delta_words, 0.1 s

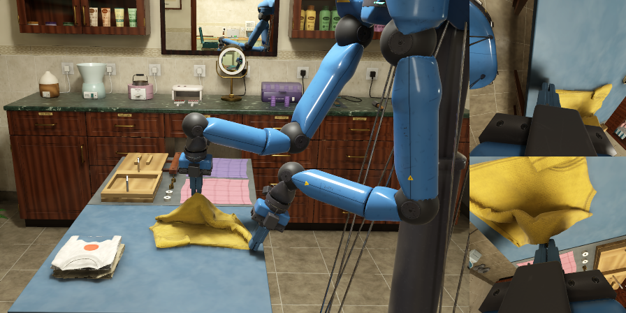R -108 533 1345, -1 98 20, -100 -2 8, 6. L 65 618 1170, -42 91 -1, -91 -42 -1, 2. Base. Camera 644, 1 30 95, 100 -2 0

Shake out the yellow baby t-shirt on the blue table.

R down 1 away 5 tipaway 0 open 1 L right 0 close 2
